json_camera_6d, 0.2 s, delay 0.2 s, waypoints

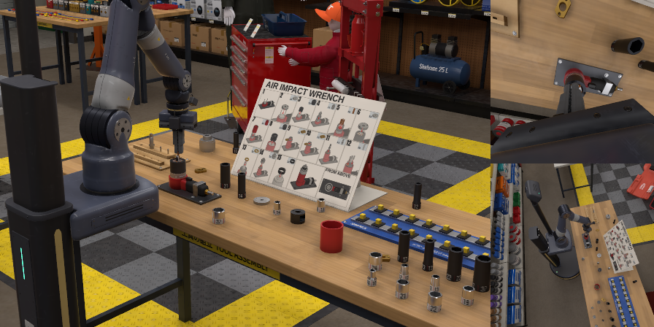R -208 -45 2287, 0 95 33, 98 7 -20, 2. Base. Camera 833, 0 -95 -33
{"arm": {"position": [-0.208, -0.045, 2.287], "rotation": [0.218, -0.317, 0.923, 0.976, 0.074, -0.205], "gripper": 0.002}, "base": [0.000, 0.000, 0.000]}

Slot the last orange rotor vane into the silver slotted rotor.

{"arm": {"position": [-0.208, -0.035, 2.290], "rotation": [0.221, -0.316, 0.923, 0.975, 0.075, -0.208], "gripper": 0.000}, "base": [0.000, 0.000, 0.000]}
